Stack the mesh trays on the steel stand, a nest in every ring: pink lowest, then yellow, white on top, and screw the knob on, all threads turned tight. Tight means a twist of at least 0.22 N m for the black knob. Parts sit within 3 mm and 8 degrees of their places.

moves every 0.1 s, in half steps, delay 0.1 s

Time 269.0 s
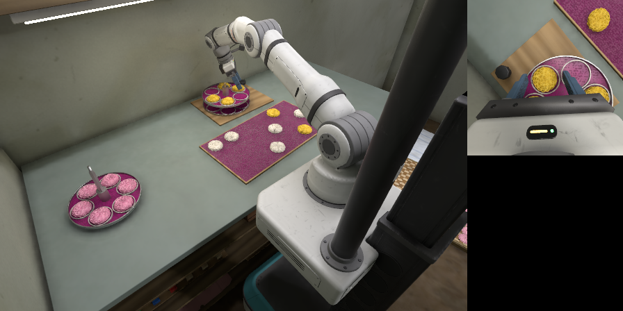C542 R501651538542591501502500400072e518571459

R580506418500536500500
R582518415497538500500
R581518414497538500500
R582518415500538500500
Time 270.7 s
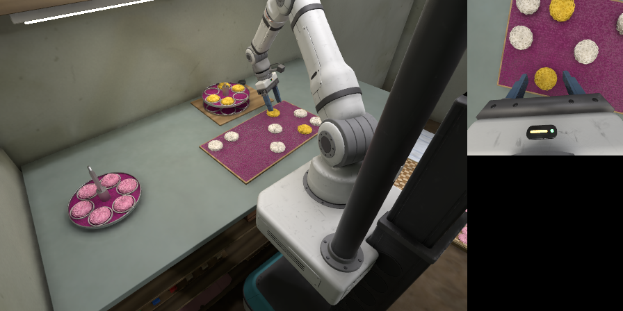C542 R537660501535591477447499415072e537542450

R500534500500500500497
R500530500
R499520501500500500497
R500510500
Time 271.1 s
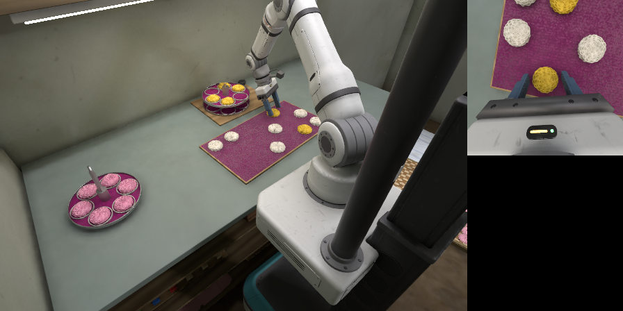C542 R537666501536591477447499415066e536546453

hold
hold
R500498500500500500497
hold
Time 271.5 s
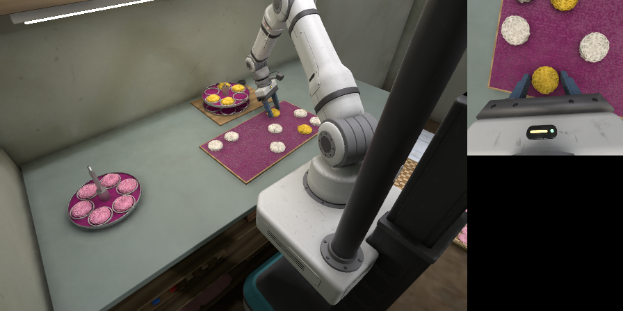C542 R537668501536591477447499415063e536547453

R500500500500500500497
hold
R500500500500500500497
hold
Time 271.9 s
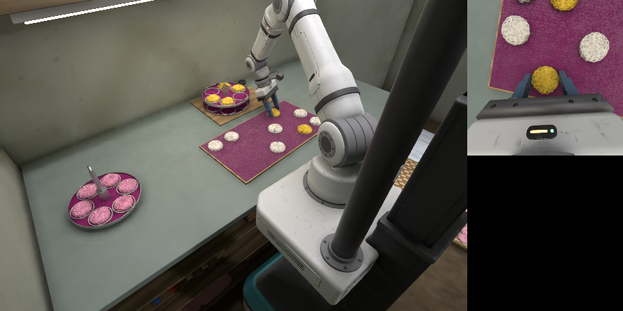C542 R537668501536591477447499415057e536547453

R500498500500500500497
hold
R500498500500500500497
hold
R500500500500500500497
hold
R501500499500500500497
R501498499
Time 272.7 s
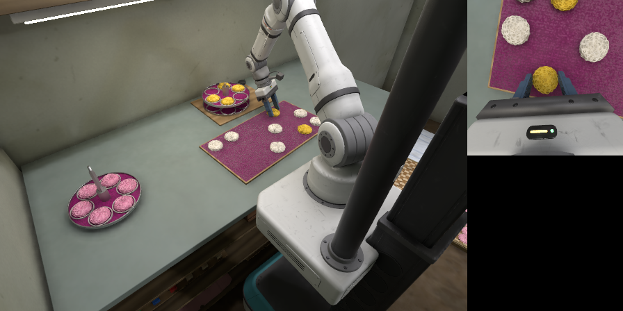C542 R537668501536591477447499415053e536547453

R500488500
R499472501500502500500
R489448506500506500500
R475432512500514500500
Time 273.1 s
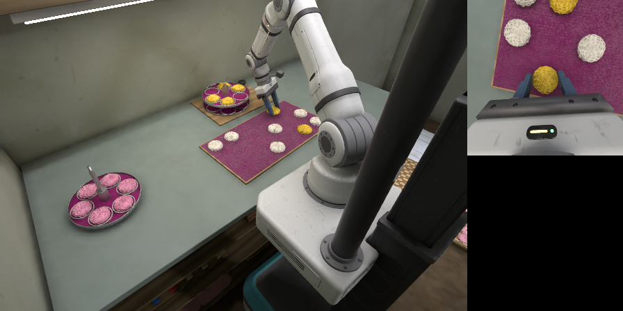C542 R537664501535591477447499416052e536545452

R449434526500520500500
R427450536500526500500
R413462545500528500500
R410466548500530500500
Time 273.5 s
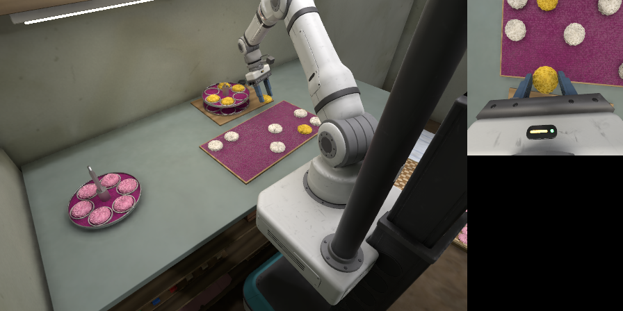C542 R523651508531591471433500426052e533547452

R410470548500528500500
R412474547500528500500
R423490540500524500500
R439504531500520500500
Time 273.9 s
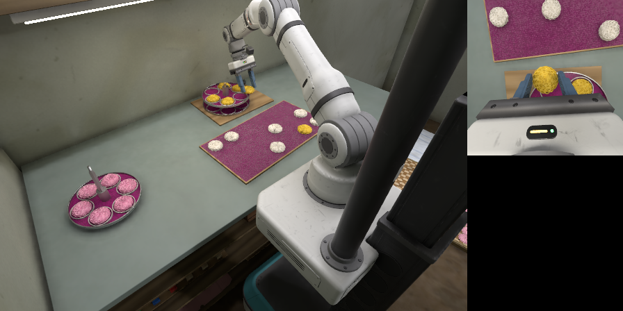C542 R507646517526590466421500439052e527557456

R464516519500512500500
R483518509501506501500
R496514502
hold
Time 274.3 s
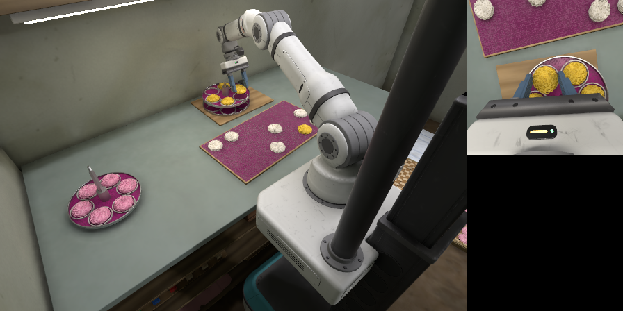C542 R501649520523591465416500445052e523568460

hold
hold
hold
R501506499
R501516499
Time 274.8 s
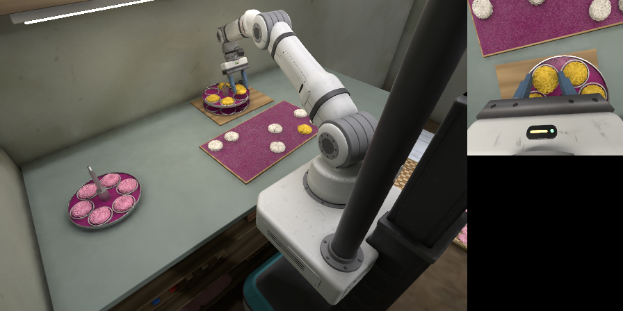C542 R501649520523591465416500445052e523567460

R501524499
R501524499
R501520499
R501514499500500500508
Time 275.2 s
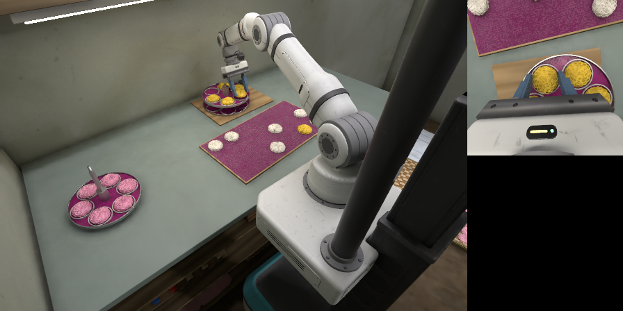C542 R501654520523591465416500445052e523569460

R500508500
hold
hold
hold
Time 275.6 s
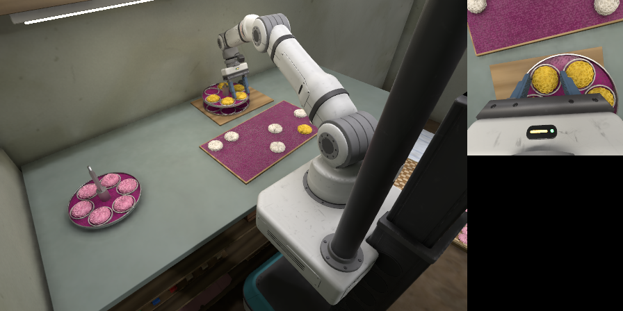C542 R501655520523591465416500445060e523570461

hold
R501486499
R504472496500502500512
R522462482500508500500
R544466464499514501500
R565480446499522501500
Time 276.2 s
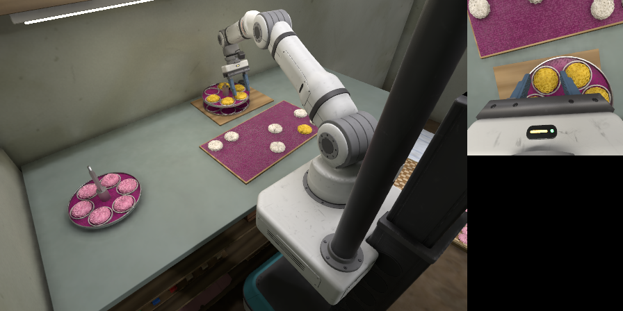C542 R502651519522591464415500447064e524565459

R578498436500526500500
R583508430499526499500
R583510430499526499500
R585510431500526500500
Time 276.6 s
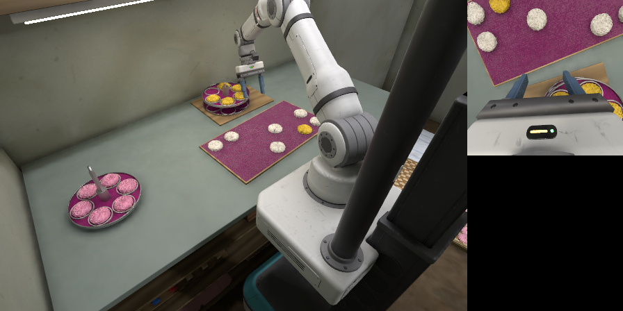C542 R519650505515591460407500464072e537545452

R585510431500526500500
R586510429500526500500
R583510430499526499500
R583510430499526499500
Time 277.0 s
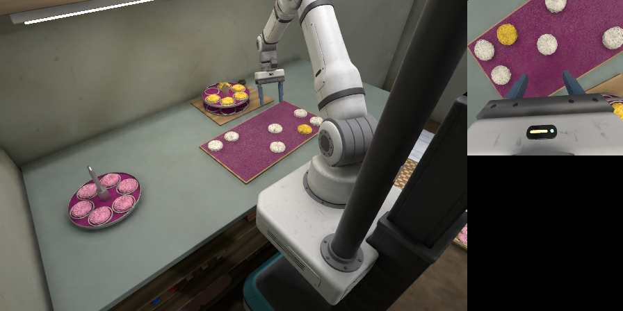C542 R534652492508591459402500479072e545537448

R583510430500526500500
R585512431500526500500
R582512434500526500500
R571516443499522499500
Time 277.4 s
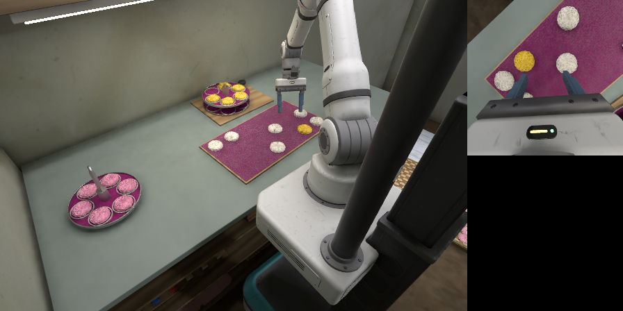C542 R551654478500591458400499498072e556530442

R556520454499518499500
R535520470499512499500
R519518485
R507512495
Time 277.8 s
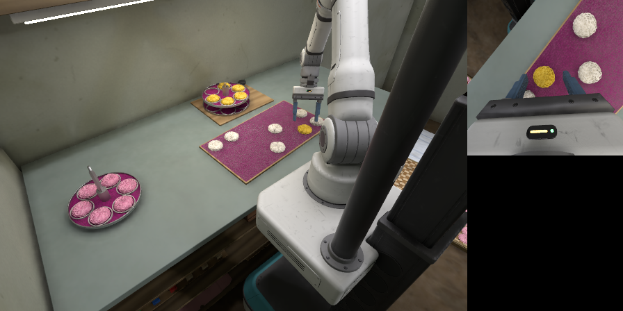C542 R564658468495590458401500512072e564528440

hold
hold
R500500500
hold
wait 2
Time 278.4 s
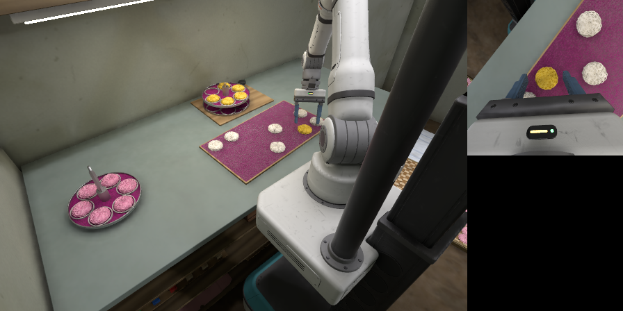C542 R564659468495590457401500512072e565529441

R500508500500500500497
R497518500
R497530500
R497534500501500501497
R500530500
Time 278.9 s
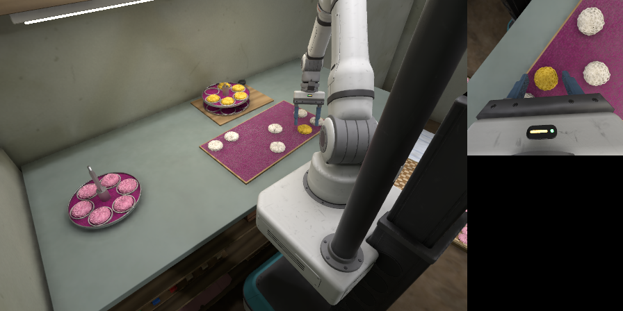C542 R564663468495590457401500512069e564531443

R500520500500500500497
R500510500
hold
hold
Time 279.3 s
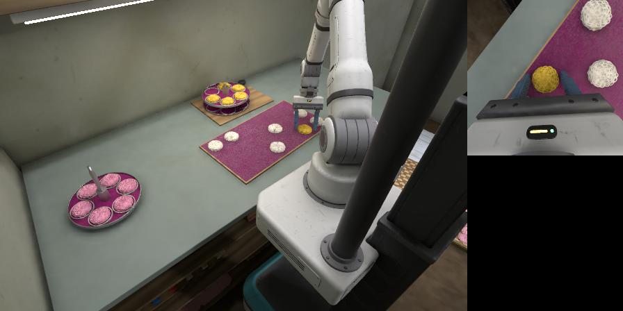C542 R563667468495590457401500512063e565534446

R500498500500500500497
hold
R500500500500500500497
hold
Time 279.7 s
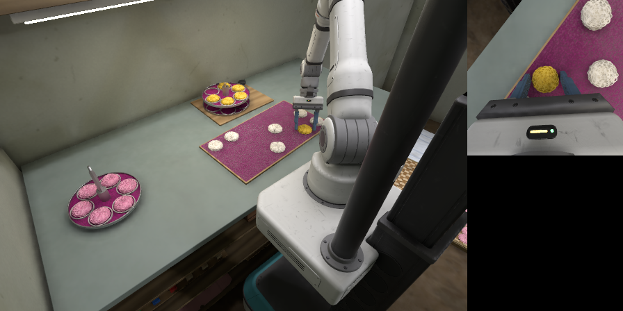C542 R563667468495590457401500512057e565534446

R500500500500500500497
hold
R500500500500500500497
hold
R500500500500500500497
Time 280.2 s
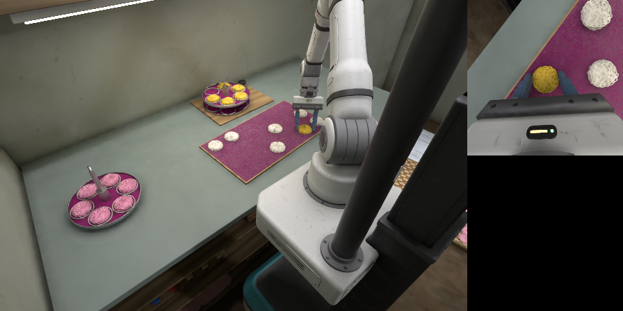C542 R563667468495590457401500512053e565534446

hold
R500500500500500500497
hold
R500500500500500500497
R500496500
R500484500
R497468500500502500500
R480446507500510500500
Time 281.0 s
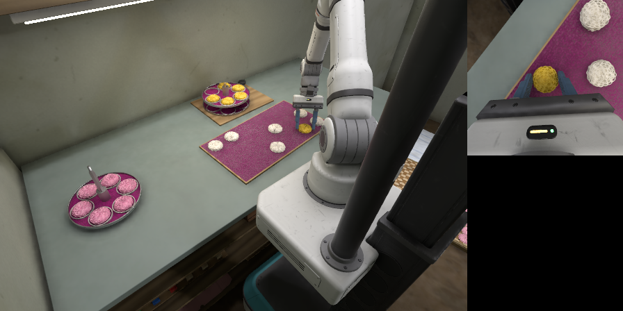C542 R563665468495590457401500512052e564533445

R457434518500518500497
R427446533500526500500
R403468544500530500500
R390484549500532500500
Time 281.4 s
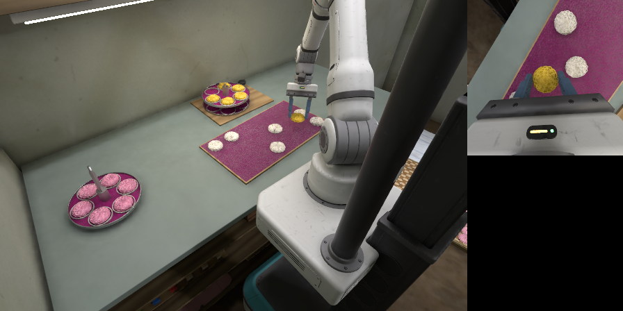C542 R550654474488591459404500528052e559528440

R389488550500534500500
R389488550500534503500
R389488550500534503500
R389488550500534503500
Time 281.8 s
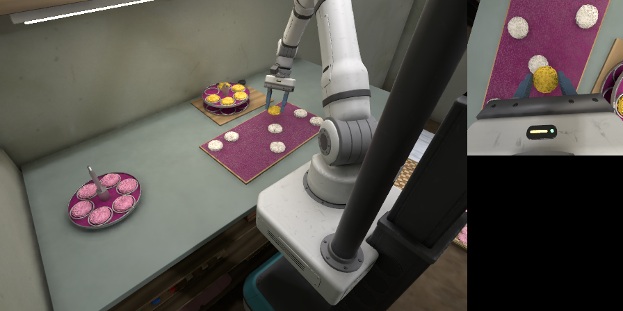C542 R531652483480591462412500547052e552530442

R389488550500534500500
R391488552500534500500
R389488553501534501500
R391486555500534503500
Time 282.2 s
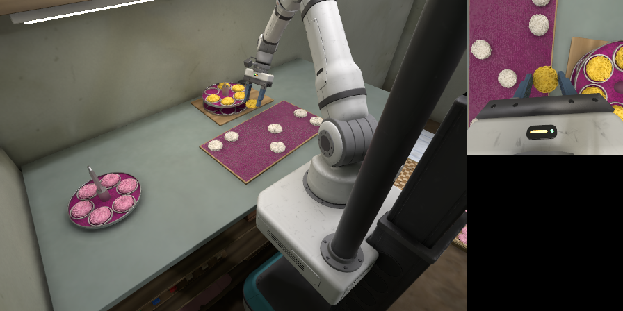C542 R508649493473591468425501566052e544534444

R392486556500534503500
R395488561501534501500
R397488566501534501500
R401488570500534500500
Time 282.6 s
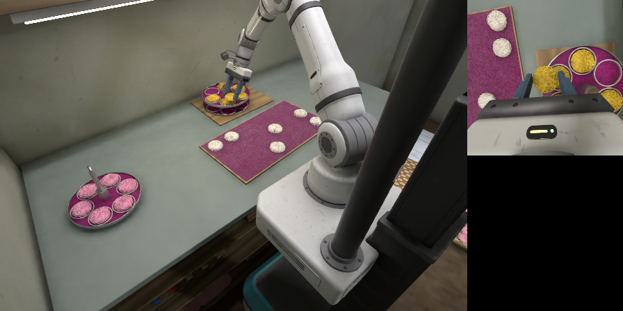C542 R484646506465591476445501583052e533541448

R407488578500534500500
R423490590501534501500
R442494599501532501500
R463506597501530501500
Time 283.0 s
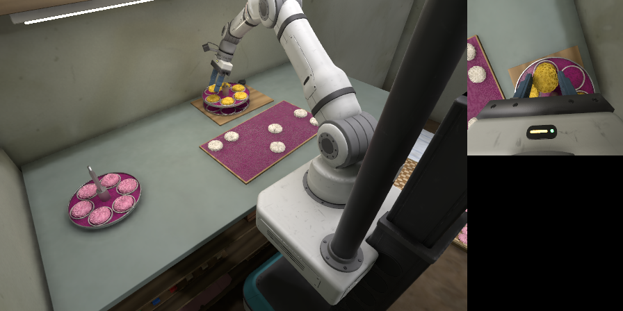C542 R469644520461591484463501593052e527550452

R480520582501524501500
R493526553501516501500
R498524526501508501500
R500516508
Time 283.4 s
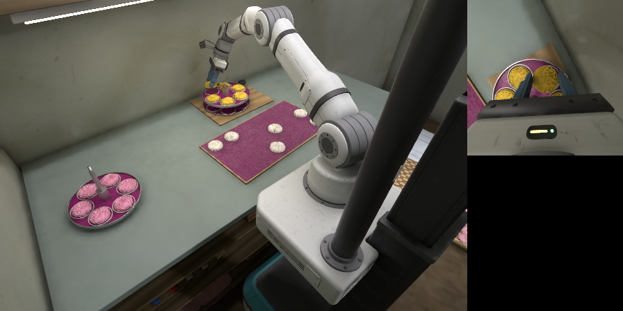C542 R465648535459591490477501597052e524566460

hold
hold
hold
hold
R500508500
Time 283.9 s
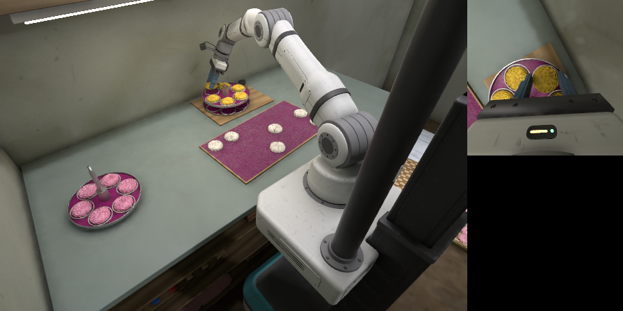C542 R465649535459590490477500597052e524566460

R500516500
R500522500
R499522501
R500520500
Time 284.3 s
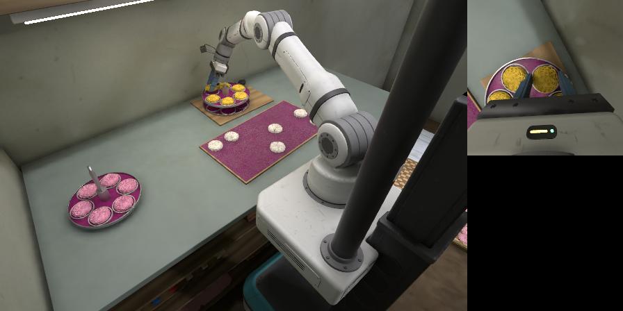C542 R465653535459591490477500597052e524567460

R500516500500500500508
hold
hold
hold
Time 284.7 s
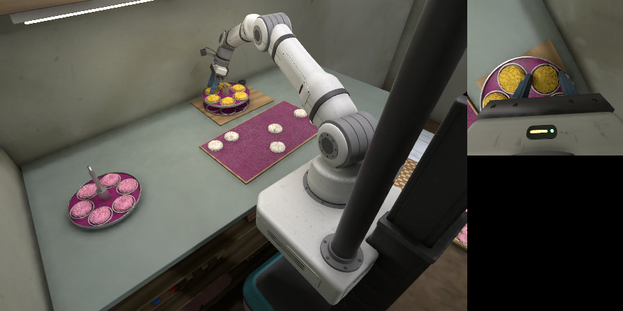C542 R465656535459591490477500597059e524569461

hold
hold
R500490500
R503476500500502500497
R513456495500504503500
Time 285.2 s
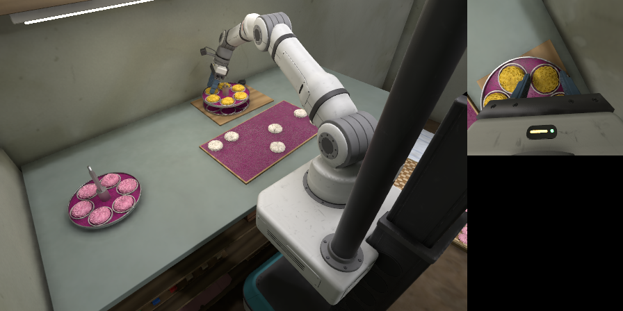C542 R465654535459590490477500597060e524569461

R526446489499506507500
R547446481498508511497
R564458474496510513500
R565470473496510513497
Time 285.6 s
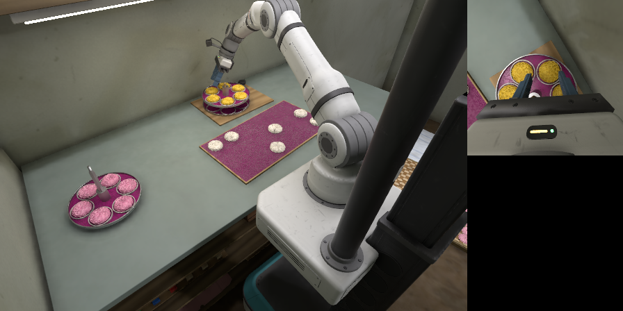C542 R471645533453588492482500598054e528559458

R554478479499508510500
R535486486497504506497
R519492491499502501500
R510498495500500500497
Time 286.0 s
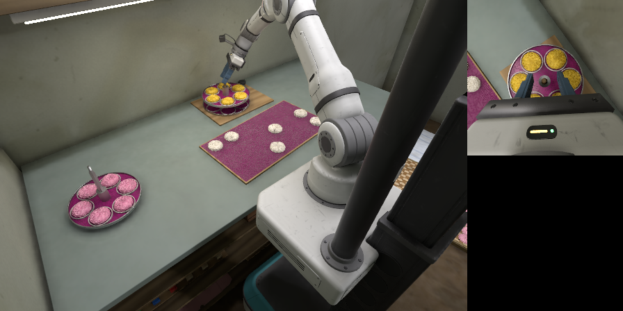C542 R481640529447585493487500599048e537547454

R506500497500500500500
hold
hold
hold
R500512500
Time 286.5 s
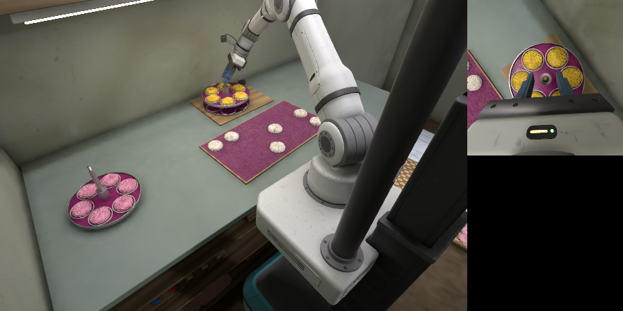C542 R482640528447585493487500599045e537547454

R500526500500500500492
R500546500
R500556500
R501552499
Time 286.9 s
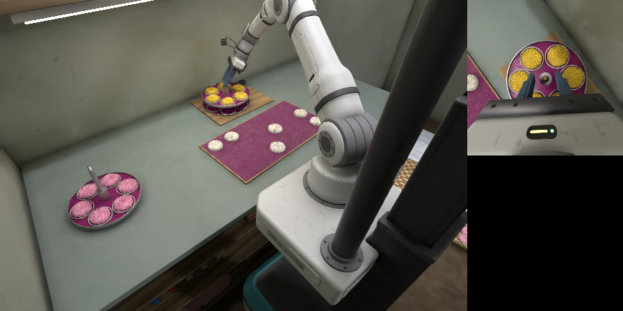C542 R482645528447585493487500599038e537549455

R501534499
R501514499
hold
hold
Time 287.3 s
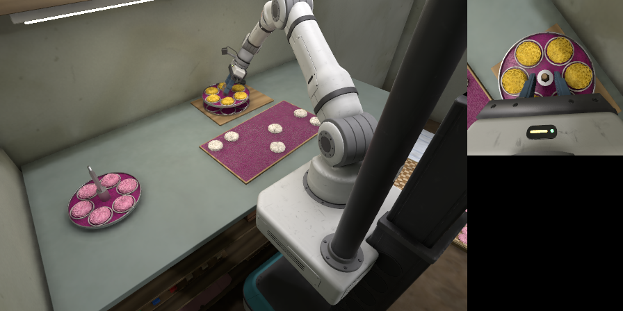C542 R482653528447585493487500599037e536553457

R500500500500500500491
hold
hold
hold
R500498500500500500472
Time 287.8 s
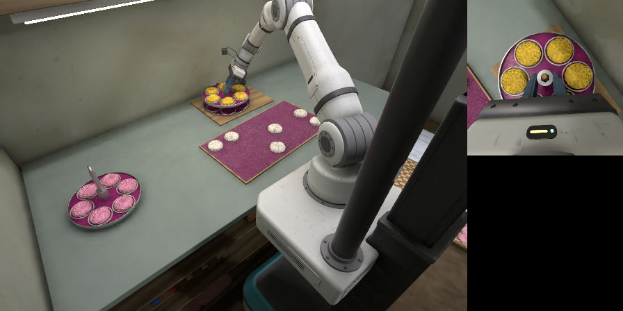C542 R482653528447585493487500599028e536553457

hold
hold
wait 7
R501490499
R501482499
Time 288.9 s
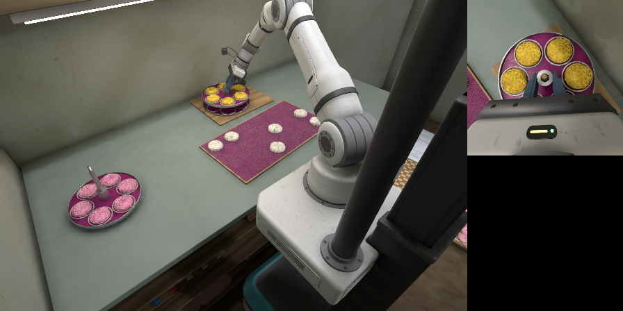C542 R482653528447585493487501599027e536553457

R501466499
R500454500
R500442500
R500436500
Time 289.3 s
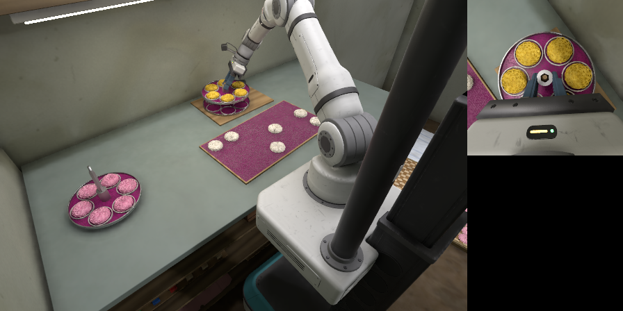C542 R482646528448585493487500599027e537549455

R501434499
R501434499
R498436496
R495436490
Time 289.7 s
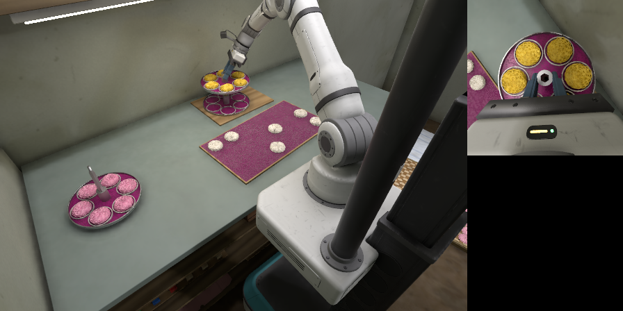C542 R482635528448585493487500599027e538545452

R490442478
R487450467
R479464451
R473476443
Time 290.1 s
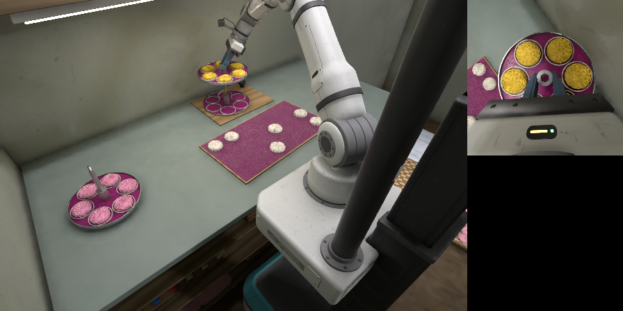C542 R480624524447585493487500599027e538538446

R469486436
R470492435
R470496435
R470498435
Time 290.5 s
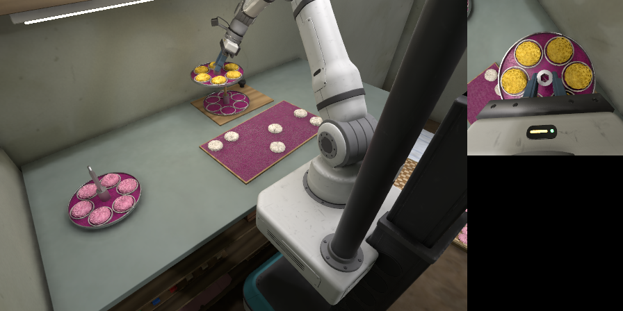C542 R474621512447585493487500599027e536530438

R468498431
R467498429
R465496425500498500500
R465498422500494500500
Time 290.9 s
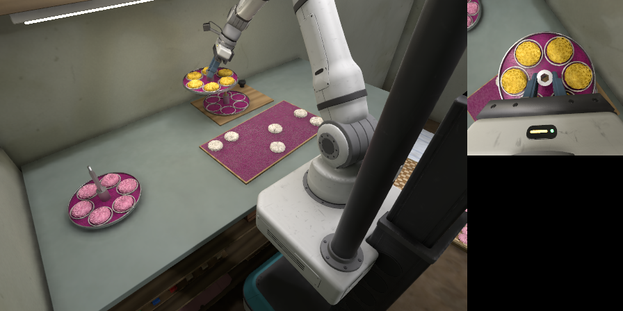C542 R467621496448585493487500599027e534523427

R462498420499488501500
R459496417499484501500
R458496416500480500500
R458496416500478500500
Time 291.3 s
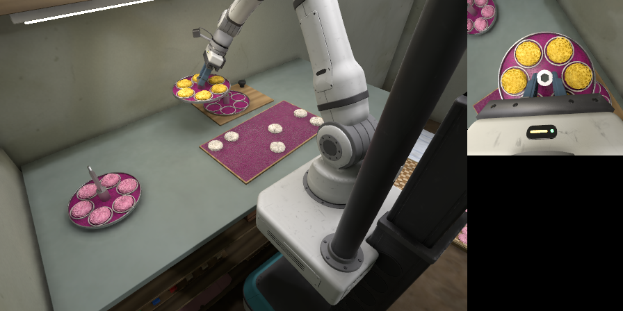C542 R460621482448585489480500598027e532520422

R457498417500476500500
R454498420500476500500
R452498419500478500500
R452498419499478501500
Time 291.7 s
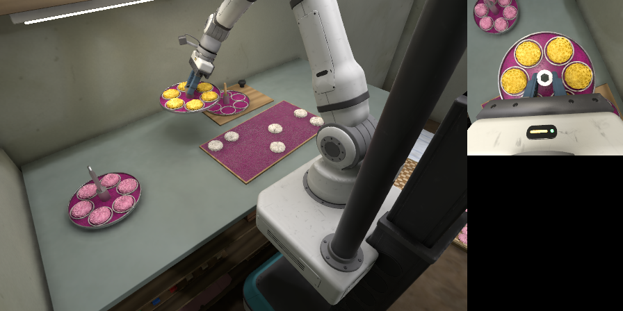C542 R452620465451585481465500594027e529518415

R452496422499478501500
R451498423499478501500
R448498423500478500500
R447498422500476500500
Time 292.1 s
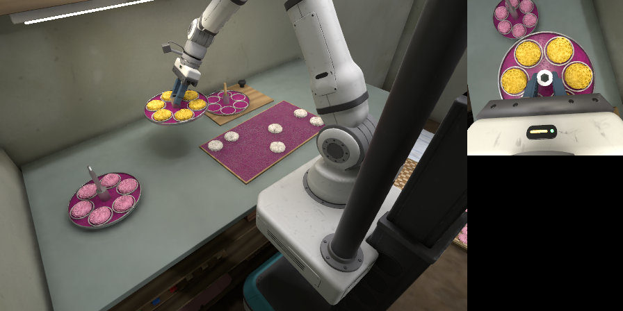C542 R442620449454585474451500587027e524518411

R447496425500476500500
R446496426499478501500
R444496428499478501500
R441496428500478500500
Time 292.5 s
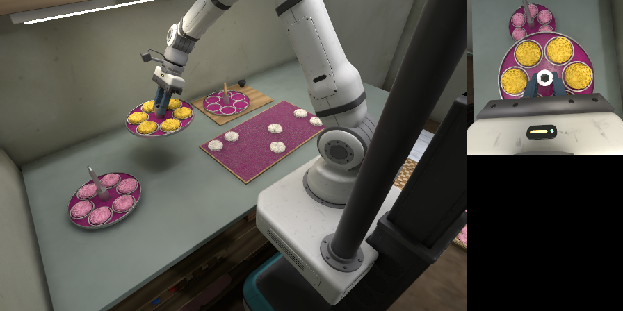C542 R431620433459585467437500578027e518519407

R442498431500478500500
R442498431499478501500
R442498431499478501500
R440496432500478500500
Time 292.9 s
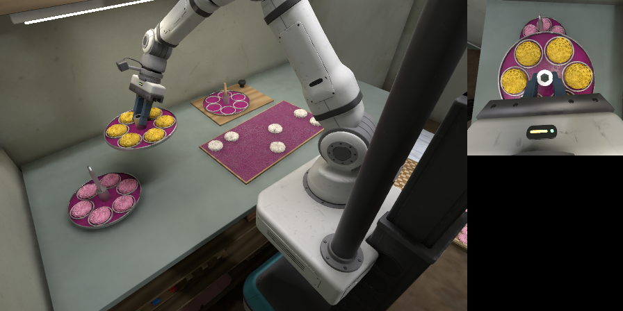C542 R418620417465585460424500566027e508524402

R440496432500478500500
R440496432500478503500
R442498433500478503500
R443498432500478500500
